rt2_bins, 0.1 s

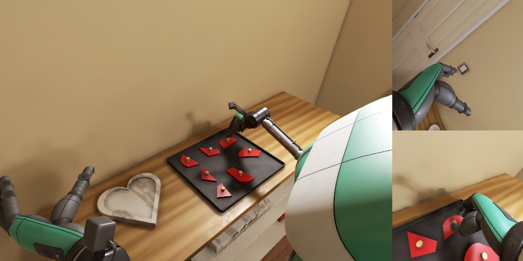R 379 -679 68, 45 8 -89, 18 -98 0, 15, tips 15 26 124, 15 67 125, 6 44 75, -10 40 67, -21 39 60. L 518 43 439, 61 -79 3, -79 -61 -4, 96, tips 15 12 123, 21 -106 124, 4 -106 125, -13 -107 122, -28 -104 102. Base. Camera 211 227 748, 27 -76 -60, -94 -35 3

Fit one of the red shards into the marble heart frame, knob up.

0 128 128 128 128 128 128 215 128 128 128 128 128 128 128 128 128 128 128 128 128 128 128 128 128 128 128 128 128 0 128 128 128 128 128 128 128 128 128 128 128 128 128 128 128 128 128 128
